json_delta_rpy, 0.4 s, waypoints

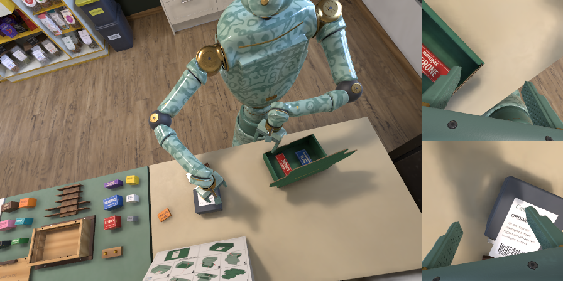R 485 -411 121, 15 6 -99, 42 -91 1, 88. L 355 -127 121, 16 -33 -93, -82 -57 6, 85. Base. Camera 688 -318 1061, -43 -3 -90, 31 93 -19

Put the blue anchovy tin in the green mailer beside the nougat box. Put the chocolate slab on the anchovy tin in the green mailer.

{"right": {"position": {"x": 0.1, "y": -2.2, "z": -1.1}, "rotation": {"roll": 0.1, "pitch": 0.0, "yaw": 0.0}}, "left": {"position": {"x": 0.3, "y": -2.1, "z": -0.4}, "rotation": {"roll": 0.1, "pitch": 0.1, "yaw": 0.1}}, "base": {"forward": 10.5, "left": -59.3, "turn_left": -3.0}}
